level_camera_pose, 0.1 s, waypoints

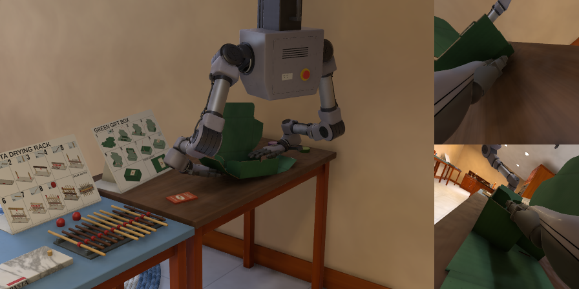R 230 898 2651, -36 84 -40, -70 -52 -48, 30, tips 55 104 74, 30 143 97, 5 154 102, -20 145 97, -44 123 84. L -51 897 2389, 20 96 18, -70 27 -66, 27, tips 56 -104 74, 30 -143 97, 5 -149 107, -20 -144 98, -44 -122 85. Base. Camera 1707, 0 28 96, 100 0 0
R557724913464584460430448452030t500500500i500500500m500500500r500500500l500500500 L487724847520596518430527434027t500500500i500500500m500500500r500500500l500500500 B500500500

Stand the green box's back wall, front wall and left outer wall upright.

R558726912467585458428449453029t498501501m500499500l501496504 L491722850522595521431530435028m500496494r500499499l500499499
